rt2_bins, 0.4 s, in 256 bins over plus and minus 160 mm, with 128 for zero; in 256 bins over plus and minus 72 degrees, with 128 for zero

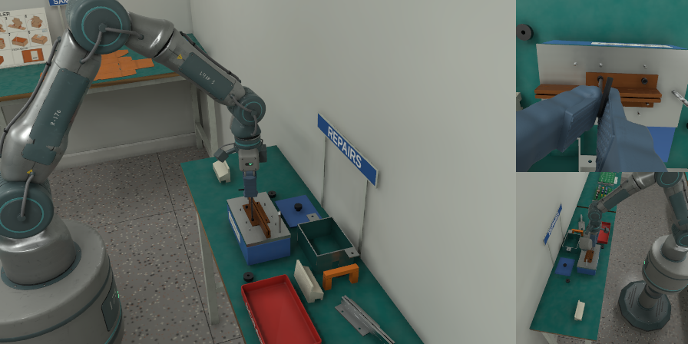R 530 157 172, 0 1 -100, 8 100 1, 3. Base. Camera 438 -901 898, 9 84 -53, 99 -13 -3

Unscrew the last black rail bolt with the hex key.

0 130 129 129 127 128 36 255 128 128 128
